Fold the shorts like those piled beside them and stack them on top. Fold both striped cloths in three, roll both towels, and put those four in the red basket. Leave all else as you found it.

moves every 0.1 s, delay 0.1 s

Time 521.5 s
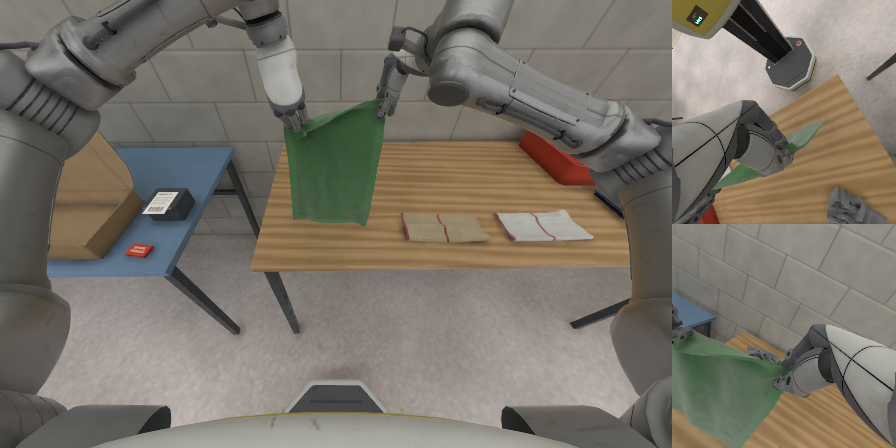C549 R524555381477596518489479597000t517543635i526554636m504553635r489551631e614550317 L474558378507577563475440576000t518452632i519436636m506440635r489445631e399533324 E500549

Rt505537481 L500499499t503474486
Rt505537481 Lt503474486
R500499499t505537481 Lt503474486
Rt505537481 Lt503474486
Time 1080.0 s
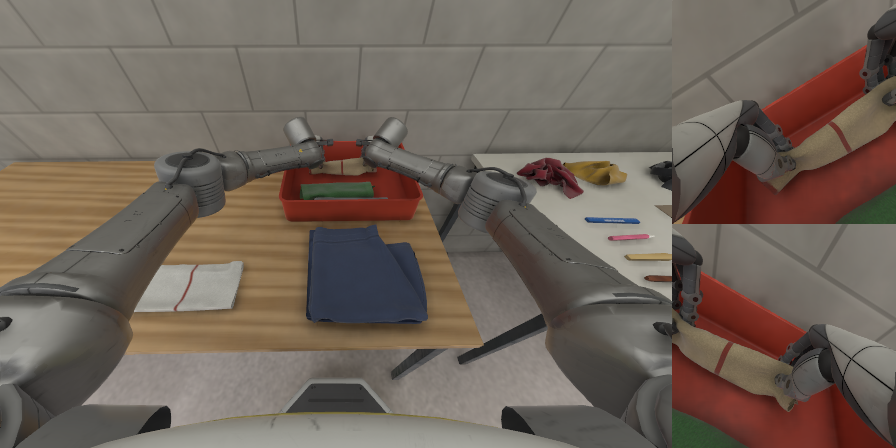C549 R527630440486598513500487599000t518548631i526563636m505563636r489556631e576578329 L484630441514598512497512401001t516464635i525448635m509447636r489449632e431570332 E500549

R501503492497500500500t503525487 L498504491497500501500t505462483
R500503492497499499500t503525487 L499503491497500501500t505462483
R501503492497499499500t503525487 L499503491497501500500t505462483
R500503491497500500500t503525487 L499503491497501500500t505462483
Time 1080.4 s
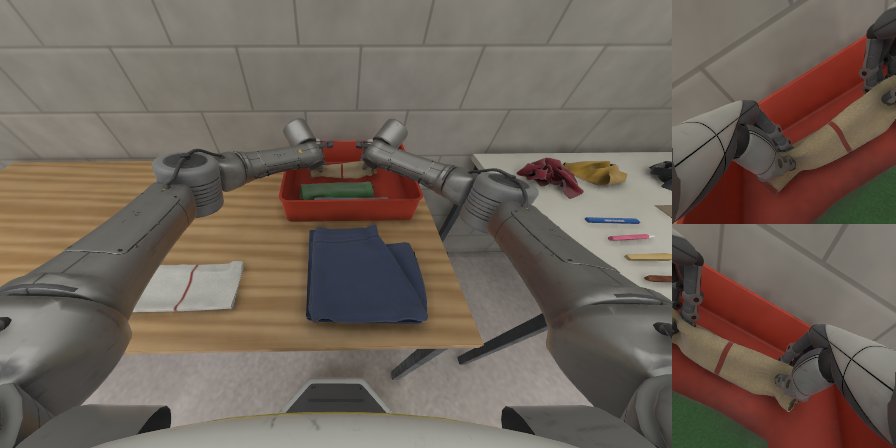C549 R527632438486599508499491600000t518548631i526563636m505563636r489556631e577579329 L484632438514599508497508400001t516464635i525448635m509447636r489449632e430570332 E500549

R500503491496500500500t503525487 L499503491497501500500t505462483
R500504493t503525487 L499503492497500500500t505462483
R500504496498499500500t503525487 L499504495497500500500t505462483
R500505498t503525487 L500505498t505462483
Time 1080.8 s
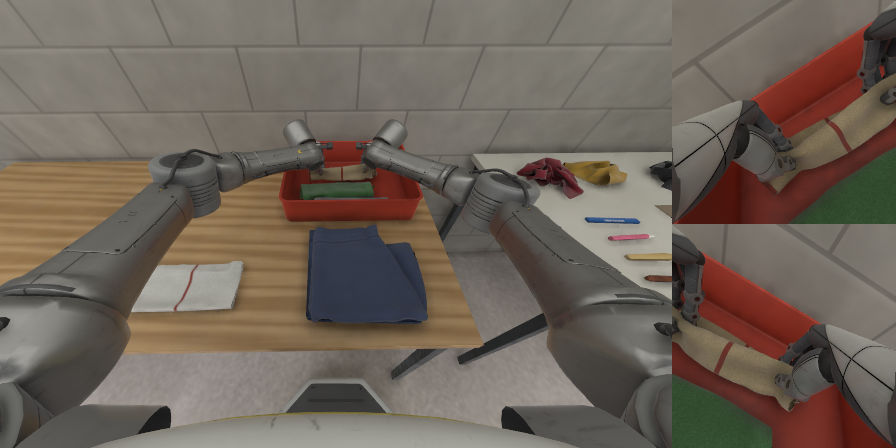C549 R527634435486599504498496600000t518548631i526563636m505563636r489556631e578579329 L484634436514599504496504400001t516465635i525448635m509447636r489449632e429570332 E500549

R501504500499500500500t503525487 L500504500t505462483
R500504500t503525487 L500504500t505462483
R499504501499500500500t503525487 L499504500499500500500t505462483
R500504500t503525487 L500505499t505462483
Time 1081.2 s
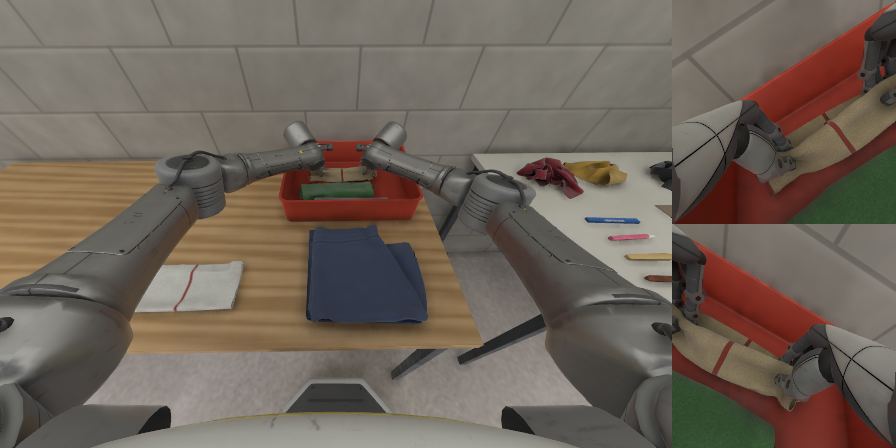C549 R527636435486599502498497600000t518548631i526563636m505563636r489556631e576579329 L484636436514599502496502400001t516465635i525448635m509447636r489449632e431571332 E500549

R500504500499500500500t503525487 L500504500499500500500t505462483
R500504500t503525487 L500504499t505462483
Rt503525487 Lt505462483
Rt503525487 Lt505462483
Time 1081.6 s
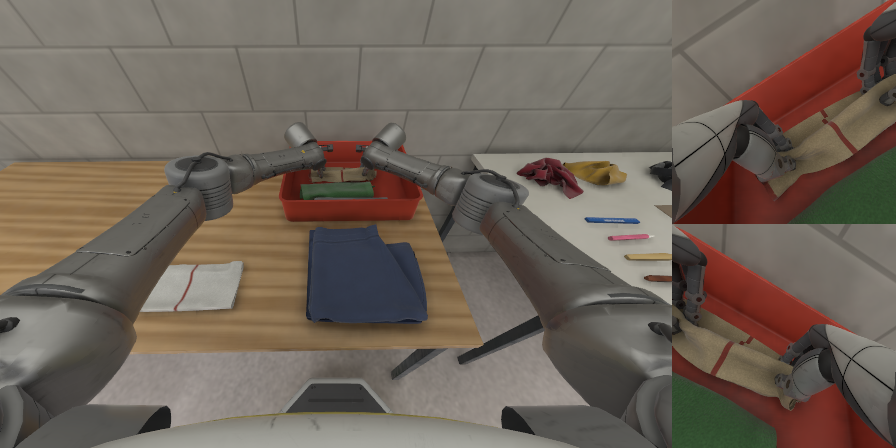C549 R527638436486599501498499600000t518548631i526563636m505563636r489556632e573580329 L484638437514599500496501400001t516465635i525448635m509448636r489449632e435572332 E500549

Rt503525487 Lt505462483
Rt503525487 L499501498t505462483
Rt502522489i496481492m501489495r500501500 Lt504465485i495516492m497509495r500498500
Rt498502499i498498498m501504499r500514502 Lt501485495i500497500m498493500r500487502
Rt494472504i500520501m501525500r500527502 L499501499t497515501i503471503m499467503r500467502
Rt493458503i500528500m500530499r500537499 Lt495532500i501457501m499458500r500458499
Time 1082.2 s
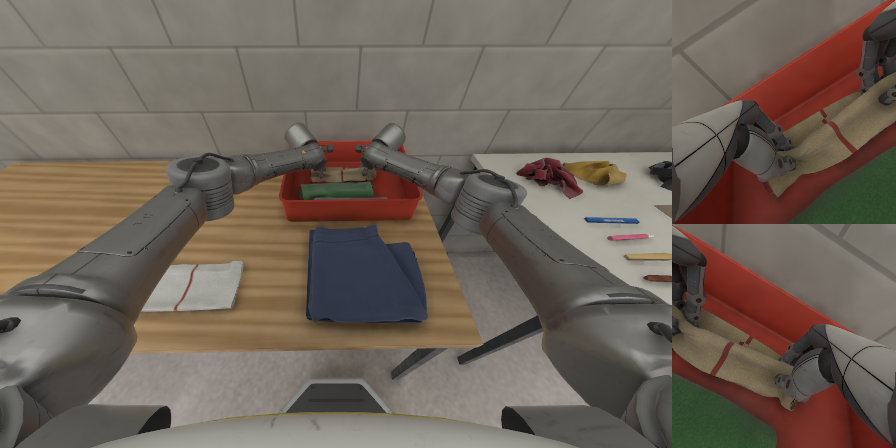C549 R527638437486599501498499600000t518548631i525563636m507564636r489560632e573580330 L484638437514599501496501400002t516464634i526447635m508446636r489445632e435572333 E500549

R499500499t493456501i500526501r500528498 Lt494538499i500461498m499463498r500465497
Rt495471497i500519498m500519498r500519497 Lt497521498i497479497m498475496r500478496
Rt497483497i500509499m500513499r500507499 Lt499506499m498484497r500493499
Rt500496499m500511499r500501500 Li498499500m499490498r500500501
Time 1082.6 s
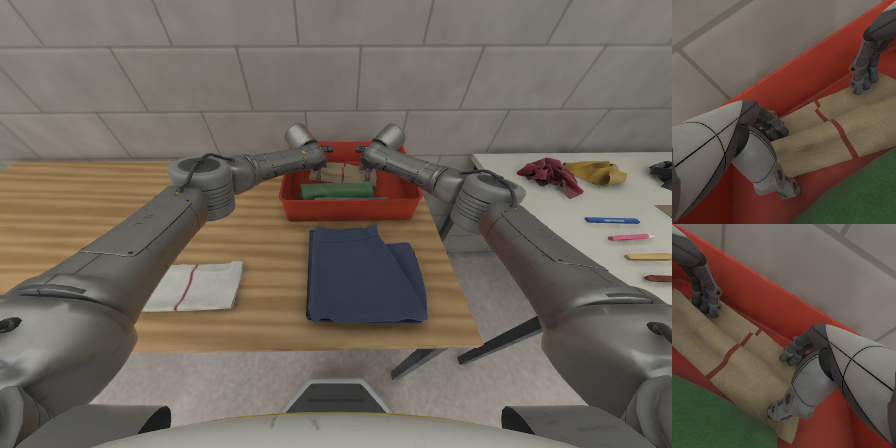C549 R527639436486599501498499600074t511503634i525593636m507594635r489597631e573580329 L484639437514599500496501400078t511496634i526403635m506402635r489401631e436572332 E500549

Rt500504501i500499500m500499500r500497500 Lt500499500m501502501r500503501
Rt501514502i500494500m500492500r500493500 Lm501508502
Rt500503501i500501500m500499501r500500501
R500499499t500502500m500499501r500502500 L500499498
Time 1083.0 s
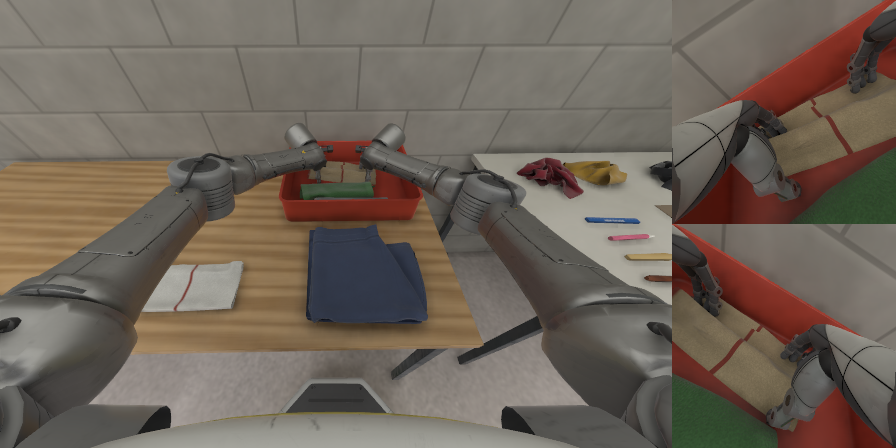C549 R527639436486599501498499600078t511502634i525595635m507599635r489596631e573580329 L484639437514599500496501400080t511496634i524402635m506398634r489402631e435572332 E500549

Rt500505500i500496500m500498500r500501500
R500499499t501513500i500490500m500494500r500495500 Lm500501500
Rt500512500r500493500 L499499498
Rt500507500i500495500m500495500r500492500
